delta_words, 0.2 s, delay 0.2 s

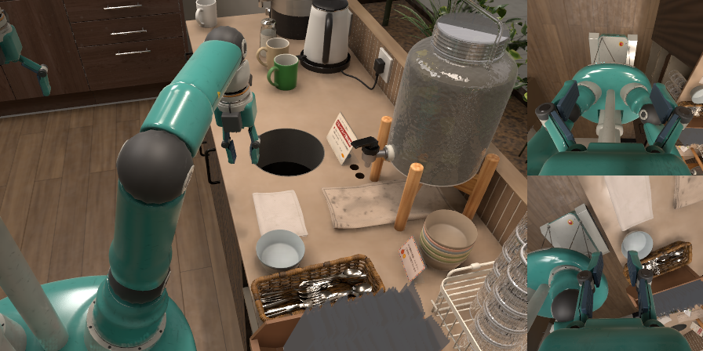R -44 599 710, 10 100 -1, 99 -10 -14, 35. L -479 492 761, 0 100 0, 97 0 22, 96. Camera 829, 0 68 73, 100 0 0

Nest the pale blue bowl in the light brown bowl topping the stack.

R right 13 down 67 near 28 tipnear 1 cw 16 tipright 4 close 9 L right 0
